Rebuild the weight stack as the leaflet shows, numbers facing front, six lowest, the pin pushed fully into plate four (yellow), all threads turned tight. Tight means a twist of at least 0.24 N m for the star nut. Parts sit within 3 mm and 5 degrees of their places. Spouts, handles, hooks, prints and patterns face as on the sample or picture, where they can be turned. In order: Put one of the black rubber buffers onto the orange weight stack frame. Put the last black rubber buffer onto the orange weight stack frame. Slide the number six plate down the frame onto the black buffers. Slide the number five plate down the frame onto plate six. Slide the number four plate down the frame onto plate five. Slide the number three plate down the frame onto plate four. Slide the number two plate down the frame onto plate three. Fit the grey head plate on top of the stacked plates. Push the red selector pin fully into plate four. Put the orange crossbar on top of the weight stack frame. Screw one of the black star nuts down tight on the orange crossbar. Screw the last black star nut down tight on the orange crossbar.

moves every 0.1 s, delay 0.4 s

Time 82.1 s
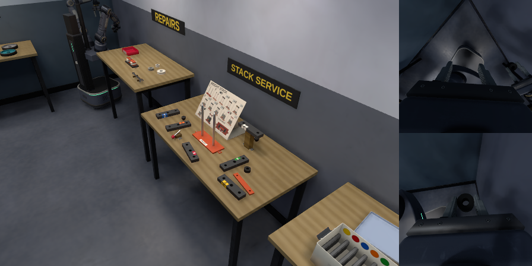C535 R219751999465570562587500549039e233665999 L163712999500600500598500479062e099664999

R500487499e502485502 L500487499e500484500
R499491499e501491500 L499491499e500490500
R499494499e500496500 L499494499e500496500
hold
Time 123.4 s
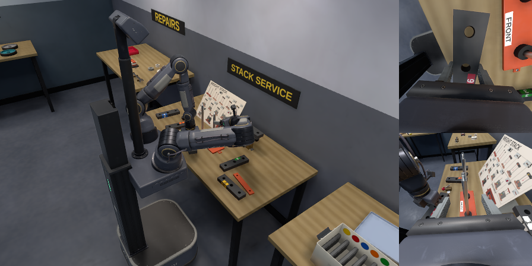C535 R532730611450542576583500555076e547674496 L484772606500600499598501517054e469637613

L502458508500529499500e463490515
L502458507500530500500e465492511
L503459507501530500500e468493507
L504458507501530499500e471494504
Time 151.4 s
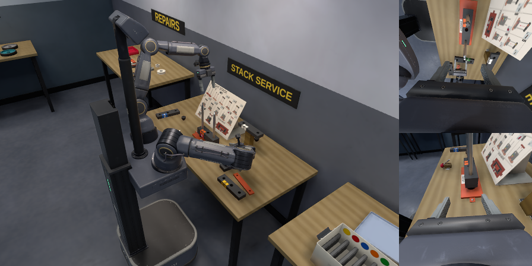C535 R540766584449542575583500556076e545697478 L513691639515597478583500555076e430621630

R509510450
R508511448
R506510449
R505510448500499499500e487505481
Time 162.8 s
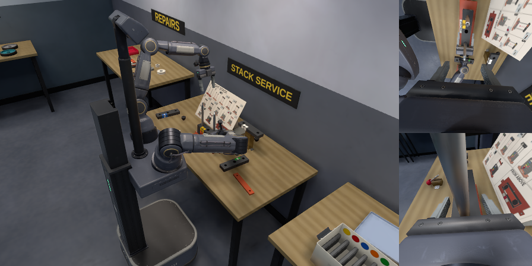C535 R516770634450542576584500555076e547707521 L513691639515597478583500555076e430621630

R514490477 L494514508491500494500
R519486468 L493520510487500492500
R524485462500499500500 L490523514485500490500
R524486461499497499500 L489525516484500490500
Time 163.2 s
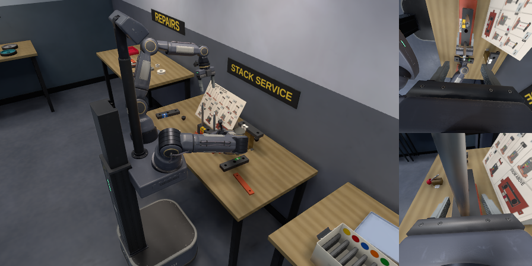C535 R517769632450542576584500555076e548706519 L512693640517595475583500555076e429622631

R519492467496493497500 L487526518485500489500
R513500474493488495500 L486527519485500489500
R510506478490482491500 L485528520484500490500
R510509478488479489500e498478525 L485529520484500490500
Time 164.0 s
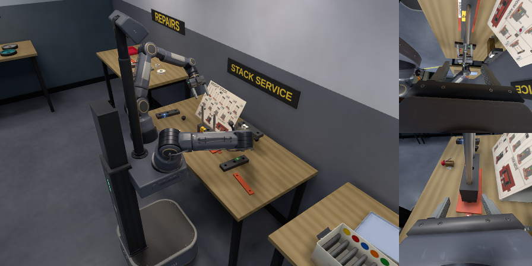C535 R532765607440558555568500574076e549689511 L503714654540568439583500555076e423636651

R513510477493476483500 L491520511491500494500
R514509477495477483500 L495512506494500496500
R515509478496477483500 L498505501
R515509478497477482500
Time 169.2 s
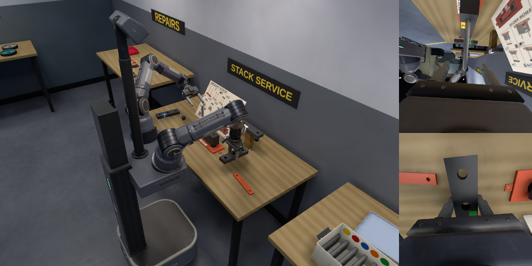C535 R551773580499600500443500582054e541662524 L497730663550542425583500555076e421657666

R489449524501480499500
R489450524501481499500
R489451524501481500500e494493508
R488452523501481500500e494495510
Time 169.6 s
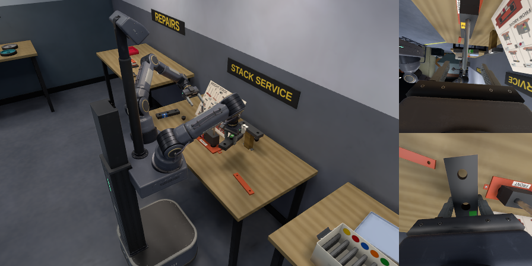C535 R547753590499600499422500563054e537653524 L497730663550542424583500555076e421657666

R488453524501481500500
R487454524501481499500
R487455525501481499500
R486459525501481500500
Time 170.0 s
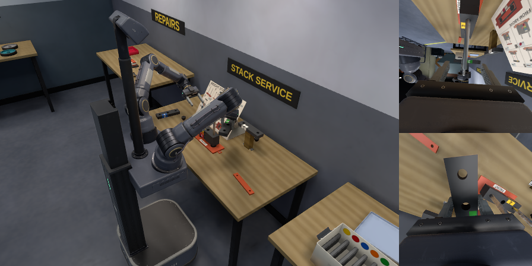C535 R541732601499600499406500534054e533648528 L497730663550542424583500555076e421657666

R485465526501481500500
R482471527501481500500
R480482527501481500500
R478492526501481500500
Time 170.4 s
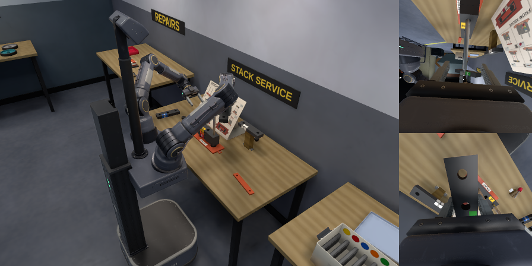C535 R536715612500600499400500506054e528646535 L497730663550542425583500555076e421657666

R476500524501481500500
R476504522501481500500e494514523
R476507520501481500500e495515522
R478509517501483500500e493513520
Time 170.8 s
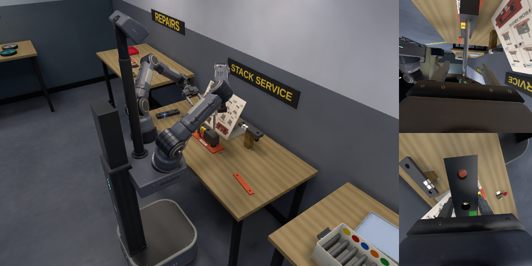C535 R529709623499600499402499481054e525647543 L497730663550542425583500555076e421657666

R482507512501487500500e493508515
R488502507501492500500e496505509
R494498503501496500500e498503505
Re499501502
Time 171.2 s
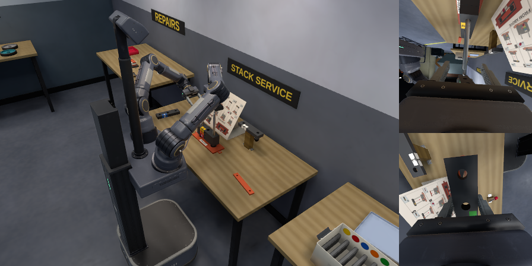C535 R519713632500600499411499454054e522652553 L497730663550542425583500555076e421657666

R500495498
hold
hold
hold
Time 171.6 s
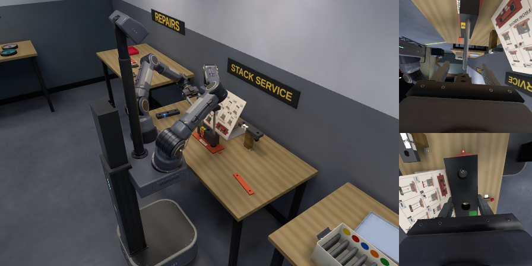C535 R515716636500600499417500445054e520654557 L497730663550542424583500555076e421657666

R500494498
R500494497501500501500
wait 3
R499499498
R499504498
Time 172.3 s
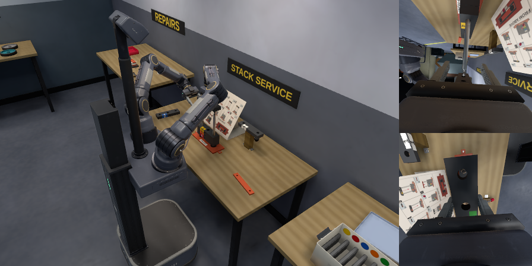C535 R515716635500600500417499445054e520654557 L497731663550542424583500555076e421657666

R499509498
R499510499 L500499497
R499511499 L503499493
R499511499 L507499488
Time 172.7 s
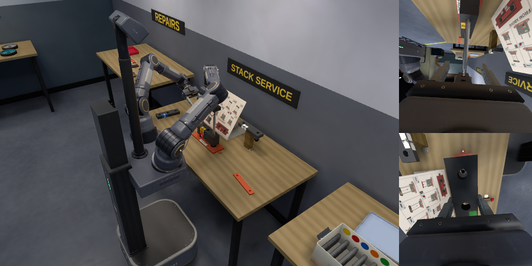C535 R515717635499600500417499445054e520655557 L497730663550542424583500555076e421657666

R499512498 L511499481
R500512498500500500500 L513499478
R500510498 L512498479
R499507498 L509498484
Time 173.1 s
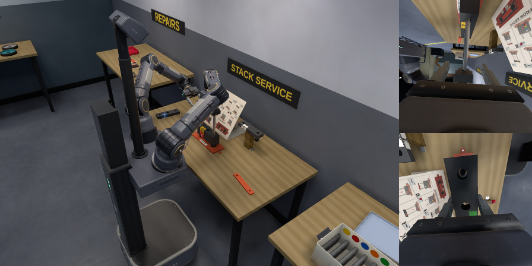C535 R515724635500600500416499445054e521657557 L498731662550542424583500555076e421657666

R499501499 L505499491
L501499495
hold
hold
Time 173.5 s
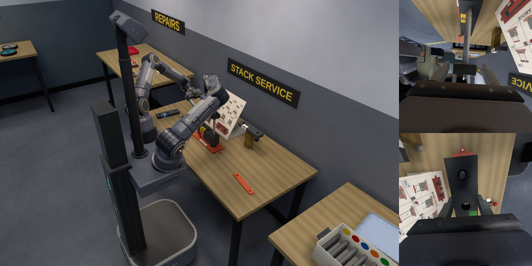C535 R515731635500600499417499445054e522660558 L503730654550542424583500555076e423655665

L502499495
L506499490
L511499482
L513499477
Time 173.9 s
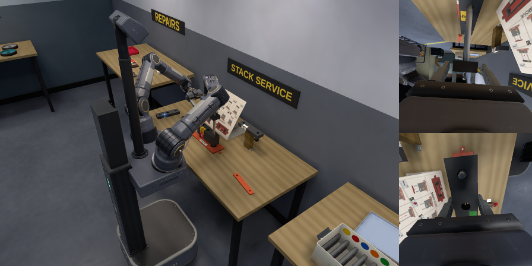C535 R515732635500600499417499445054e523660558 L504730653550542424583500555076e423655664

L514498476
L512498480
L509499484
L505499489e502504501
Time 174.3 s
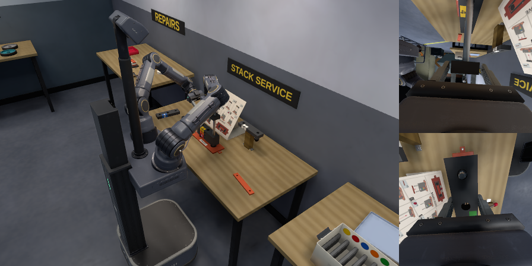C535 R515732635500600499417499445054e523660558 L508731647550542424583500555076e426654663

L503499494
L500499497
hold
L499499498500500500469
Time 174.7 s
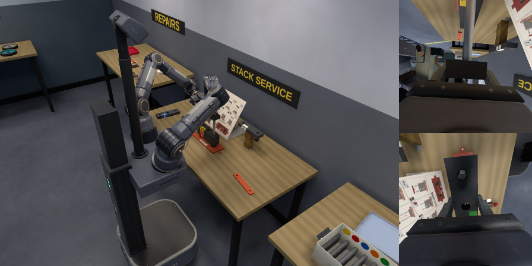C535 R515732635500600499417499445054e522660558 L512731641550542424583500555076e428653662

hold
hold
hold
hold
hold
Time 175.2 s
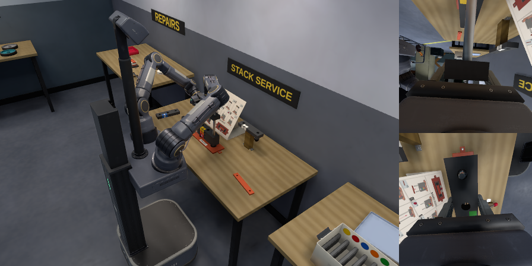C535 R515732635500600499417499445054e522660558 L512730640550542424583500555076e427654663

hold
hold
R499499498500500500522
hold
L500498499
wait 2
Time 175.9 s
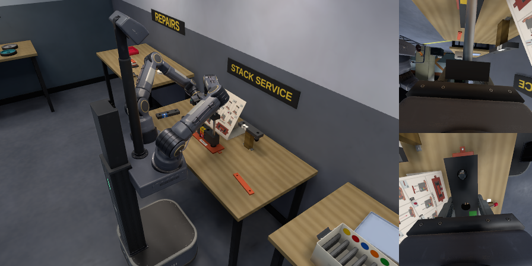C535 R515732635500600499416499445054e522660558 L512731640550542424583500555054e427654663

hold
hold
hold
R500497498 L499498499
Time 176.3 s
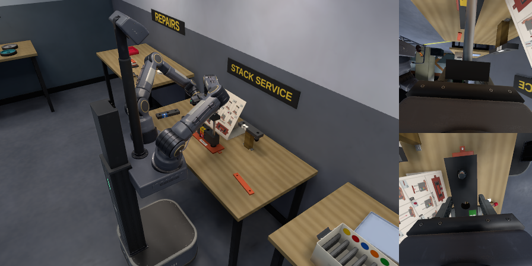C535 R515732636500600500416500445070e522660558 L512732640550543425583500555054e428654663

R500493498 L499505499
R500484498 L499519499
R500474498 L499533499498500499500
R499467498 L499542499
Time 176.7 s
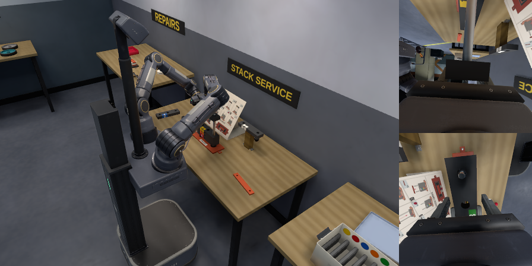C535 R515732635500600499416499445076e522660558 L512732640549544425583500555054e428653662

R499465499 L499547499
R499470499 L499543499
R500480498 L499534499
R499489498 L499522499
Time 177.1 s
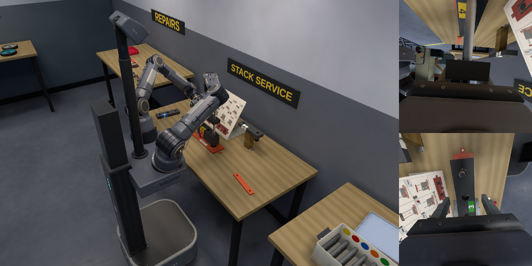C535 R515726635500600499416499445076e521658558 L512740640550543425583500555054e430660665

R499495498 L499514499
L500505499
L499502499
hold
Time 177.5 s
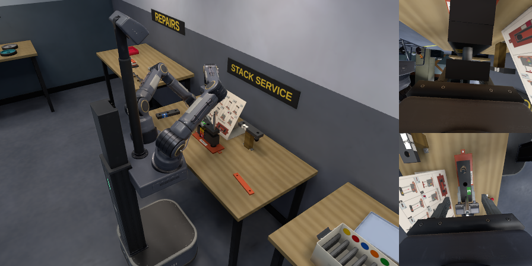C535 R515715635500600499416499445076e519653557 L512760640550543425583501555054e434674669

hold
hold
hold
L499502499499500500522
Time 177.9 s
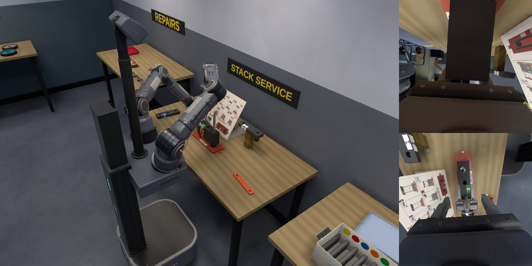C535 R515714635500600499416499445076e519653557 L512763640550543424583500555054e435678670

hold
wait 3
R500498498
hold
hold
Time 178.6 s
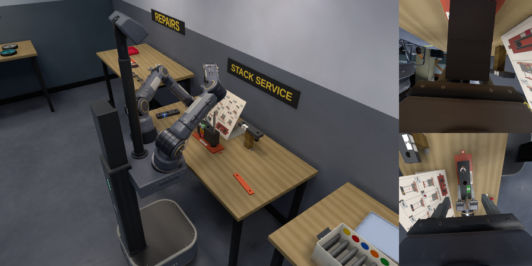C535 R515714635500600499416499445076e519653557 L512763640550543425583500555058e435678670

hold
R503497493 L496497504
R508495485 L492495510
R516492472e516493475 L485490521
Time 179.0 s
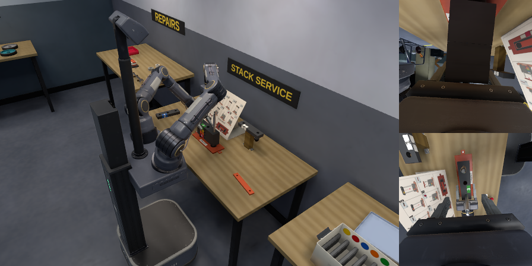C535 R515714635500600499416499445076e519653557 L512764640550542424583501555076e435679670

R523491463 L480487529
R529492455 L475484537
R530494453 L475485537501499500500
R531497450 L477490535503495502500
R531501451e514494455 L481497529504491503500
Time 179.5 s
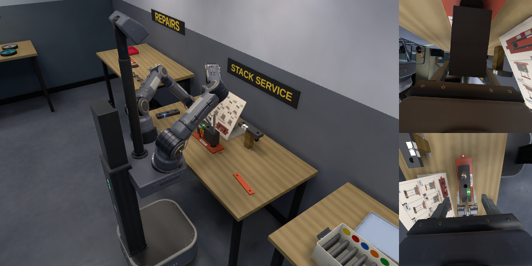C535 R519712630500600499416499445076e522651551 L509762644550542424583501555076e433677670

R529505453e512498459 L482503530507486506500
R527507458 L479508536509482508500
R519507469 L474509541510479511500
R512505480 L470510545510477512500
